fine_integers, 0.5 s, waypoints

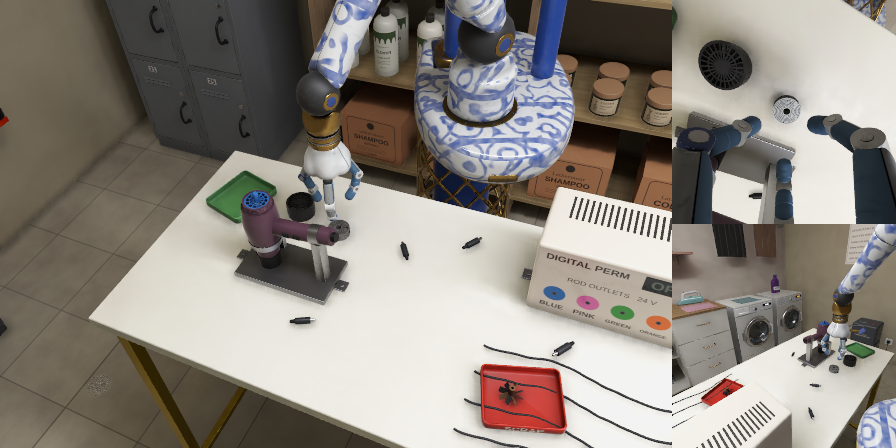R 328 -306 95, 0 1 -100, 45 89 1, 55, tips 0 -35 146, 31 18 146, -31 18 147. Base. Camera 1210 -165 935, -69 -11 -71, -7 99 -9
32802,-30580,9488,-7280,-30520,-97,5550,0,-3528,14623,3116,1803,14609,-3116,1797,14652,0,0,0

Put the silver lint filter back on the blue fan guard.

32393,-30188,1744,-6746,-30641,-97,5519,0,-3461,14620,3035,1762,14606,-3119,1809,14646,-2,-3,-2
